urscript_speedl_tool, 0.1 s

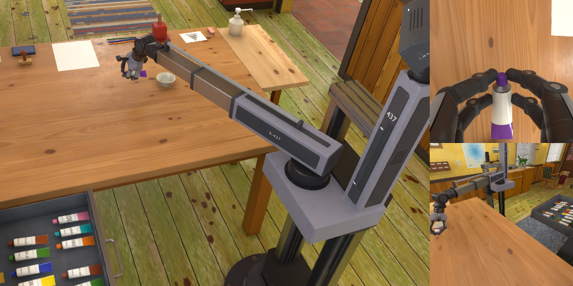R -285 1195 1732, -38 86 35, -29 -47 83, 8, tips 19 -11 146, 18 13 146, -18 19 146, -18 -19 146. Camera 2030, 7 68 73, 99 -10 0

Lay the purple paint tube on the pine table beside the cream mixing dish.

speedl(in_tool([0.005, 0.012, -0.006, -0.04, 0.02, 0.00]), a=5)
rq_move(255)
set_thumb([0.000, 0.000, 0.000])
set_index([0.000, 0.000, 0.000])
set_middle([0.000, 0.000, 0.000])
set_ring([0.000, 0.000, 0.000])
